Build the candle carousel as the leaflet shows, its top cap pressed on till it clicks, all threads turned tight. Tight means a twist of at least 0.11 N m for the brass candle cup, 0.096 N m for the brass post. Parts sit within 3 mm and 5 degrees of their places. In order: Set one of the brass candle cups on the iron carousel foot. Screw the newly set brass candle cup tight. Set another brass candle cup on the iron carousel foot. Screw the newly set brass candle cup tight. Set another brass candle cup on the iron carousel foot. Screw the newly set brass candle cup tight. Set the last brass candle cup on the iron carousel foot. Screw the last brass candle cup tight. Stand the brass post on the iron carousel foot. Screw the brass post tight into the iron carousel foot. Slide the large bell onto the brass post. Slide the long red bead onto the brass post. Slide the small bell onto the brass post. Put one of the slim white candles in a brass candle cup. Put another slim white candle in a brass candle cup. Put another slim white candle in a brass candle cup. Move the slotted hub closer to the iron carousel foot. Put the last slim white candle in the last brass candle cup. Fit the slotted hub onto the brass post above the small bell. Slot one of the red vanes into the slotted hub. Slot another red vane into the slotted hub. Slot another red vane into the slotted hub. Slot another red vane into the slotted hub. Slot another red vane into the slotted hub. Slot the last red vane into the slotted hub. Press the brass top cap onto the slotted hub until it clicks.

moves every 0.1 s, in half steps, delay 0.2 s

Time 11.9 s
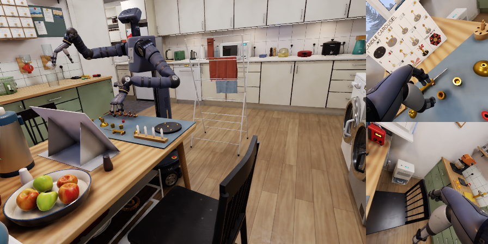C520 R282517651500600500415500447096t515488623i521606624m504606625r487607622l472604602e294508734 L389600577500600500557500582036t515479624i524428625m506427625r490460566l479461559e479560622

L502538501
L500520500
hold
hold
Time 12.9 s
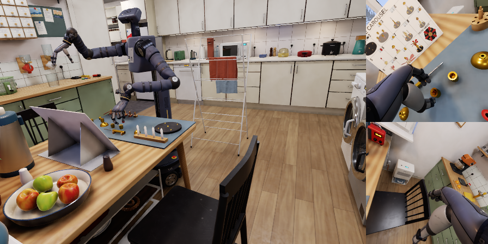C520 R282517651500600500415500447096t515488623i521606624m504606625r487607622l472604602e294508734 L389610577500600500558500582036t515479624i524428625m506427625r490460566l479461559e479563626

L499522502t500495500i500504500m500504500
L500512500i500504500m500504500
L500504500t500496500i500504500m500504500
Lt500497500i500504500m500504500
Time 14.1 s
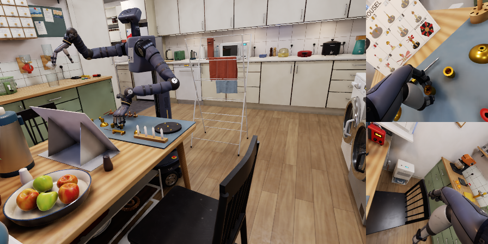C520 R282517651500600500415500447096t515488623i521606624m504606625r487607622l472604602e294508734 L389618577500600500558500582021t515473624i524436626m506438625r490460566l479461559e478565628

L502496501t501491497i499506498m500504498r500500497l501500497
L508478498r500500497
L517460494500498500500t501491498r500500497l501499498
L538456489500482500500r500500497l500500498
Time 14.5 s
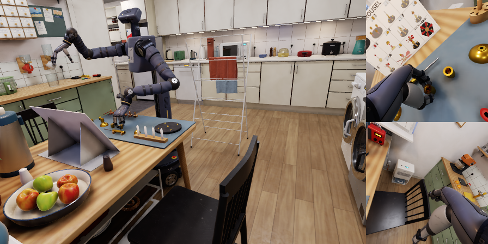C520 R282517651500600500415500447096t515488623i521606624m504606625r487607622l472604602e294508734 L389617577500600500558500582019t515470624i524436626m506437625r490460562l479461556e478564628

L559460485500464500500
L575468480500452500500t501488497m500504499r500499497l500500498
L587474475500446500500t501486496i499507498m500505498
L593478472500442500500
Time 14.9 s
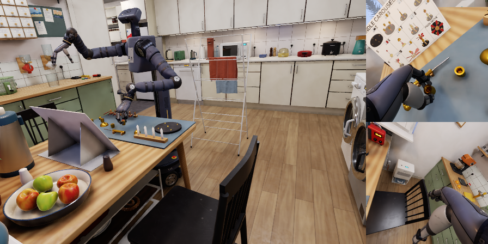C520 R282517651500600500415500447096t515488623i521606624m504606625r487607622l472604602e294508734 L397609575500600500547500588019t515471624i523436625m506437625r491460559l479461554e482563630

L598480472499442497500i499508498r499499499l500499499e508506534
L601484471499442497500e507504529
L601486471500442500500r499499499l500499499
L601490471500442500500
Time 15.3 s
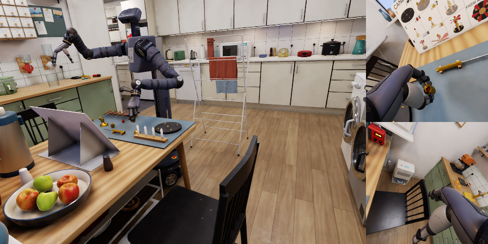C520 R282517651500600500415500447096t515488623i521606624m504606625r487607622l472604602e294508734 L416604569500600500508500600018t515470624i524436625m506437625r490459557l479460552e485564639

L599492470501444498500
L588496473501444498500r500498499l500499499
L576502478499448497500e484512496
L560508483499462497500e490506497
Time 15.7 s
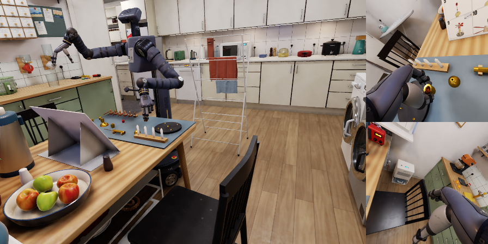C520 R282517651500600500415500447096t515488623i521606624m504606625r487607622l472604602e294508734 L437601562499600500467500594018t515470624i524436625m506437625r490458556l478459551e484566644

L546514487500476500500e496502500
L530524491500488500500
L517532494
L508522498
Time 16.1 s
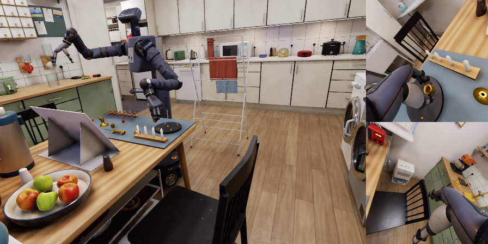C520 R282516651500600500415500447096t515488623i521606624m504606625r487607622l472604602e294508734 L450603558499600500442500581018t515470624i524436625m506437625r490457556l478458550e482568644

hold
L499500502
hold
hold
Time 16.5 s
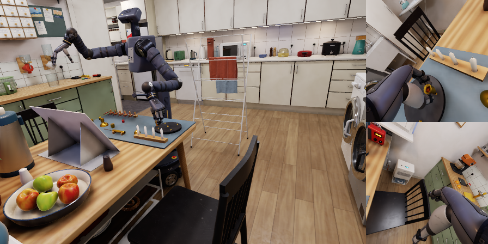C520 R282517651500600500415500447096t515488623i521606624m504606625r487607622l472604602e294508734 L453607557500600500440500580018t515470624i524436625m506437625r490457556l478458550e482568645

hold
L502508501499500502500
L501516503
L503518504498500503500
L501516503
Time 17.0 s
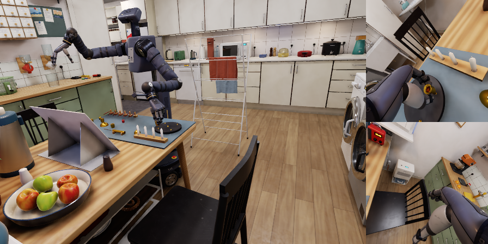C520 R282517651500600500415500447096t515488623i521606624m504606625r487607622l472604602e294508734 L452608557499600500440500580018t515470624i524436625m506437625r490457556l478458550e482568646

L501516503
L499516502499508502500
L500510500500548500500e550464514
L503504499500592500500e592422512
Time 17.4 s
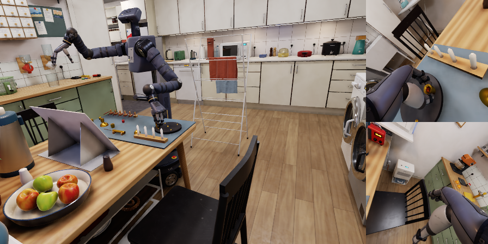C520 R282517651500600500415500447096t515488623i521606624m504606625r487607622l472604602e294508734 L453612558498600499440500580018t515470624i524436625m506437625r490457556l478458550e481569648

L501502498500616500500
L501500498501616503500
L501500498499594502500
L498500499499568502500
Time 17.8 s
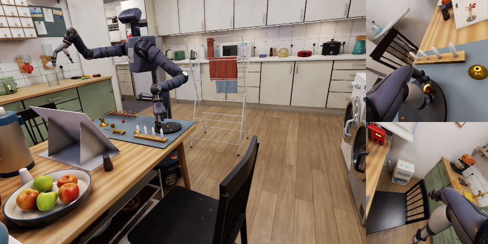C520 R282516651500600500415500447096t515488623i521606624m504606625r487607622l472604602e294508734 L453613558498600500492499600018t515470624i524436625m506437624r490457556l478458550e497555649

L497500501500556500500
L500502500500554500500e510432449
L500502500500554500500e498480474
L500500500500554500500e490524497
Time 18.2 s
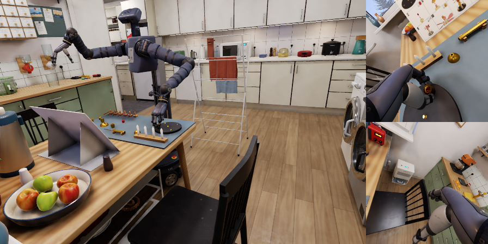C520 R282517651500600500415500447096t515488623i521606624m504606625r487607622l472604602e294508734 L453613558498600502547499588018t515470624i524436625m506437624r490457556l478458550e507532637

L500500500502554501500e481554505
L498500499502554501500e472566505
L498500499500562500500e464566494
L497502501500582500500
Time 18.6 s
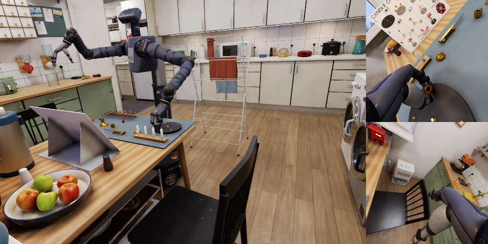C520 R282517651500600500415500447096t515488623i521606624m504606625r487607622l472604602e294508734 L453613558499600502577499563018t515470624i524436625m506438624r490457556l478458550e505534635

L497502501500604500500
L498502499500616500500
L497500501500620500500
L497500501501620498500e439468395
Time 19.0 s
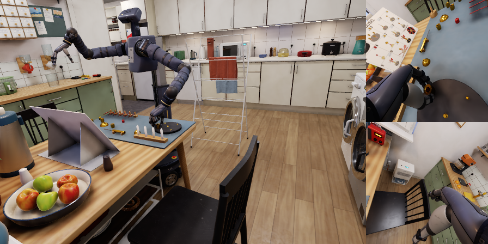C520 R282516651500600500415500447096t515488623i521606624m504606625r487607622l472604602e294508734 L453613558501600502599499510018t515470624i524437625m506438624r490457556l478458550e498542627

L497500501501620498500
L499500502501620498500t502485496m500503499
L500500500501614498500
L500500500501572498500
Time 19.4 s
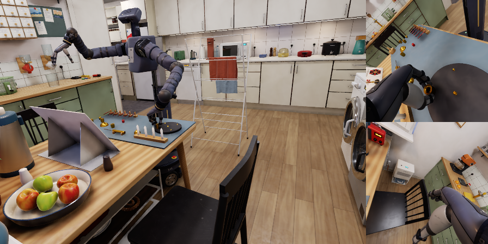C520 R282517651500600500415500447096t515488623i521606624m504606625r487607622l472604602e294508734 L452613558502600501572499430018t515471624i524437625m506439624r490457556l478458550e485537607

L500500500499528497500
L502500501498506499500t499487496
hold
hold
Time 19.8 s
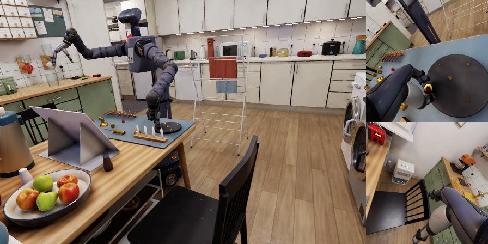C520 R281517651500600500415500447096t515488623i521606624m504606625r487607622l472604602e294508734 L452613557503600500526499403018t517470624i524436626m506438624r490457556l478458550e477535599

L500500500500496500500t500490497i499506498m500503499
L500500500500484500500t500497499i500502499m500501499
L500500500500446500500t500501500i500499500m500499500
L500502500500406500500t500502500i500498500m500498500
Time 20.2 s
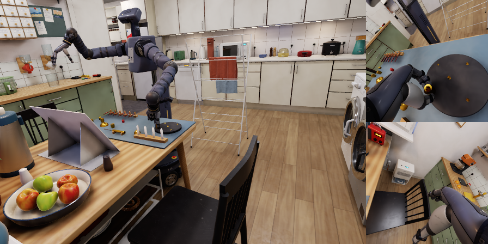C520 R282517651500600500415500447096t515488623i521606624m504606625r487607622l472604602e294508734 L452613557502600500526499403018t516470624i524436626m506438625r490457556l478458550e477535600

L503502499500386500500t501503500i500497500m500497500e561508559
L504500500500382500500t501504500i500496500m500496500
L503498502498380499500t500504500i500496500m500495500r500502504l500502504
L503498502497380501500m500496501l500501503
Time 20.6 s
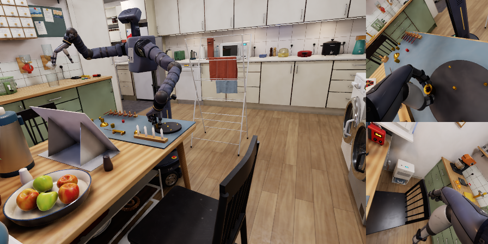C520 R282517651500600500415500447096t515488623i521606624m504606625r487607622l472604602e294508734 L452614557502600502575499434024t515473624i524434625m506435625r490457556l478458550e485537607

L503498502497382501500r500502507l501502505
L502498501497386501500r500500504l501501502e538522605
L499498502497396501500r500500504l500500502e519534598
L499498502496406500500r500500502l500500502e494558593
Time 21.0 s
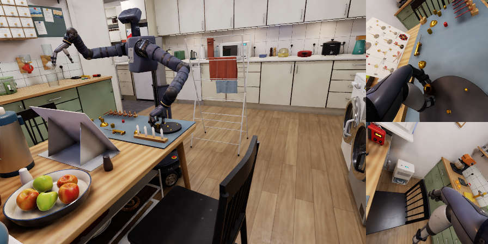C520 R282516651500600500415500447096t515488623i521606624m504606625r487607622l472604602e294508734 L453614558501600503599499514032t516477624i524430625m506430625r490459560l478460554e499541627

L497500501496410500500r500500502e479564582
L497500501498410499500r500500502e467566568
L497498501498410499500l501500502
L497498501498404499500r500501501
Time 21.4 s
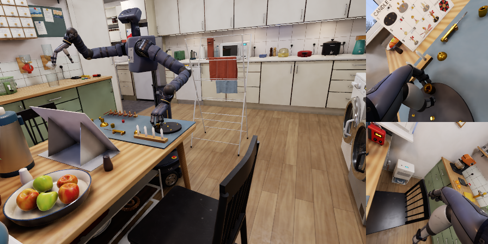C520 R282516651500600500415500447096t515488623i521606624m504606625r487607622l472604602e294508734 L453613558499600502565499576032t516477624i524430625m506430625r490459564l478460557e499551646

L496500500499394497500e387604535
L497500498499386497500t499495500i500505500m500505500
L497500498499382497500
L496498500500408496500i500505500m500505500
